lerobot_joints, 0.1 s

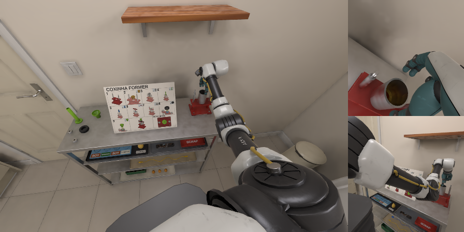R joints 43 33 65 22 -75 5, 589 -531 197, -1 0 -100, 94 -33 -1, 74, tips 15 2 124, 24 91 126, 6 91 125, -10 40 64, -22 40 56. Torso joints 447. Base. Head -27 48. Camera 63 -42 698, 59 -30 -75, -45 -89 0
{"j1.pos": 43.0, "j2.pos": 33.1, "j3.pos": 65.3, "j4.pos": 21.7, "j5.pos": -74.6, "j6.pos": 5.0, "grip.pos": 77, "thumb_x.pos": 15.1, "thumb_y.pos": 2.0, "thumb_z.pos": 124.0, "index_x.pos": 24.1, "index_y.pos": 90.7, "index_z.pos": 125.5, "middle_x.pos": 6.4, "middle_y.pos": 90.9, "middle_z.pos": 125.4, "ring_x.pos": -10.2, "ring_y.pos": 40.3, "ring_z.pos": 64.3, "little_x.pos": -21.9, "little_y.pos": 39.9, "little_z.pos": 56.3, "t1.pos": 447.1, "forward.pos": 0.0, "left.pos": 0.0, "turn_left.pos": 0.0, "pan.pos": -27.0, "tilt.pos": 48.0}

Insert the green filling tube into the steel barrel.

{"j1.pos": 44.4, "j2.pos": 34.1, "j3.pos": 71.5, "j4.pos": 22.8, "j5.pos": -81.7, "j6.pos": 5.5, "grip.pos": 77, "thumb_x.pos": 15.2, "thumb_y.pos": 2.3, "thumb_z.pos": 123.9, "index_x.pos": 24.1, "index_y.pos": 90.9, "index_z.pos": 124.8, "middle_x.pos": 7.0, "middle_y.pos": 91.1, "middle_z.pos": 124.7, "ring_x.pos": -10.2, "ring_y.pos": 40.2, "ring_z.pos": 64.9, "little_x.pos": -21.0, "little_y.pos": 38.8, "little_z.pos": 59.0, "t1.pos": 447.1, "forward.pos": -0.2, "left.pos": 0.0, "turn_left.pos": 0.0, "pan.pos": -27.0, "tilt.pos": 48.0}
